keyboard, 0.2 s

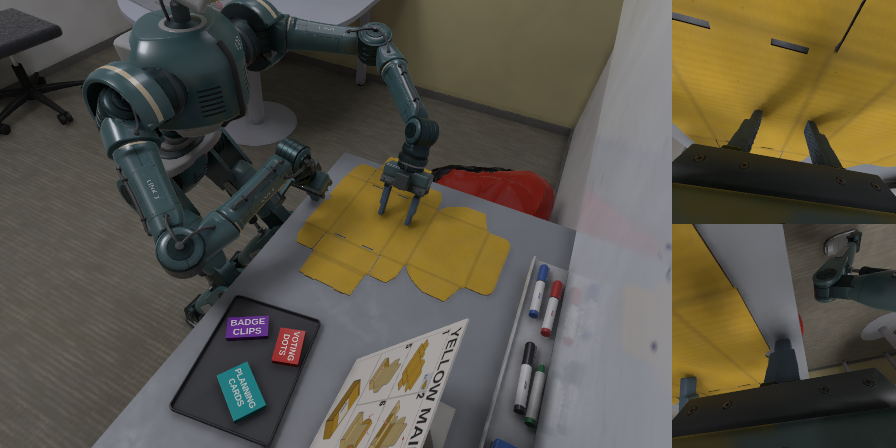R -33 766 832, 20 90 38, -87 -1 49, 0. L 164 763 766, -22 90 -38, 87 0 -50, 60. Base. Camera 1531, 2 72 69, 100 -3 0

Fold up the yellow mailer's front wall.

R> d9 r2 s5 L> f1 x1
